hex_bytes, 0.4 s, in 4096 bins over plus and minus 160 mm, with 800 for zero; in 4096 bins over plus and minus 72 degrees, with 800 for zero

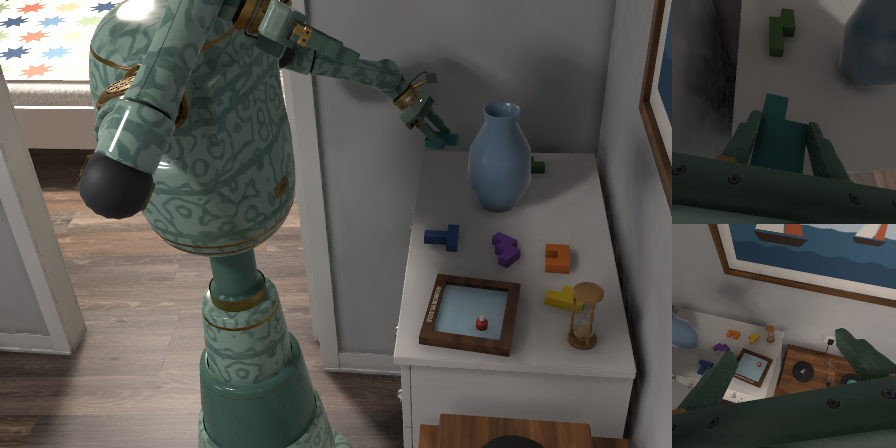R -26 454 1084, 84 54 4, 20 -24 -95, 110. L 199 1035 1872, 64 73 -24, -36 0 -93, 50. Base. Camera 1118, -4 57 82, 100 7 0

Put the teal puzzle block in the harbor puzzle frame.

800800800800800800000730B155DB5F17DCA4EA21800800800
